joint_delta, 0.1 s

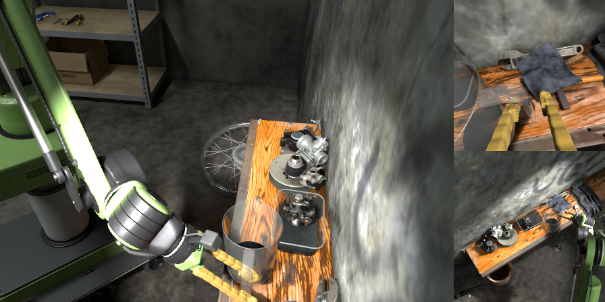R joints 86 42 149 36 59 -50, 227 -792 74, 53 -48 -70, -70 -71 -5, 32. Torso joints 70. Camera -10 -1048 691, 46 62 -63, 81 -59 0

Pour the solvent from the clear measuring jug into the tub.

R499503500499500501500
